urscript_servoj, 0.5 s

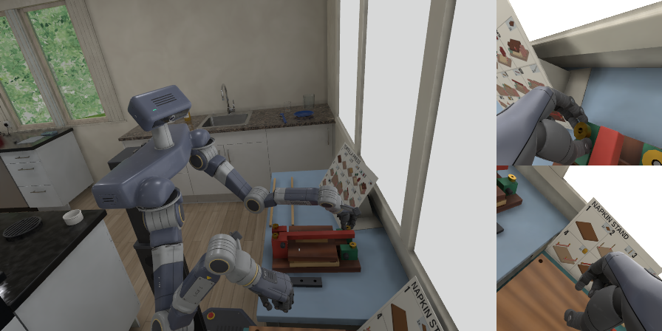R joints 73 45 -41 115 55 -105 -6, 415 -360 241, 0 0 -100, 99 17 0, 18, tips 15 24 125, 16 69 125, 7 44 74, -10 40 66, -22 39 59. L joints -18 56 0 43 -34 -83 67, 673 116 99, 0 0 -100, -66 -75 0, 21, tips 15 -32 125, 24 -67 126, 6 -68 125, -10 -40 66, -22 -39 60. Torso joints 659. Base. Camera 487 -847 887, -18 88 -43, 98 13 -13
servoj([1.2758, 0.7883, -0.7163, 2.0128, 0.9516, -1.8316, -0.1110]) # right
rq_move(208) # right
set_thumb([0.015, 0.024, 0.125]) # right
set_index([0.016, 0.069, 0.125]) # right
set_middle([0.007, 0.044, 0.074]) # right
set_ring([-0.010, 0.040, 0.066]) # right
set_little([-0.022, 0.039, 0.059]) # right
servoj([-0.3172, 0.9695, -0.0063, 0.7511, -0.5856, -1.4547, 1.1676]) # left
rq_move(200) # left
set_thumb([0.015, -0.032, 0.125]) # left
set_index([0.024, -0.067, 0.126]) # left
set_middle([0.006, -0.068, 0.125]) # left
set_ring([-0.010, -0.040, 0.066]) # left
set_little([-0.022, -0.039, 0.060]) # left
set_torso([0.659])
set_base([0.000, 0.000, 0.0000])

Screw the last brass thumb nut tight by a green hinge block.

servoj([1.2769, 0.7873, -0.7157, 2.0124, 0.9525, -1.8311, -0.1127]) # right
set_thumb([0.015, 0.023, 0.125]) # right
set_little([-0.021, 0.039, 0.059]) # right
servoj([-0.1136, 0.7948, -0.0376, 1.0590, -0.0003, -1.2113, 0.0448]) # left
rq_move(246) # left
set_thumb([0.015, -0.041, 0.121]) # left
set_index([0.023, -0.059, 0.124]) # left
set_middle([0.006, -0.063, 0.124]) # left
set_ring([-0.010, -0.040, 0.061]) # left
set_little([-0.021, -0.039, 0.056]) # left
set_base([0.000, 0.000, -0.0001])
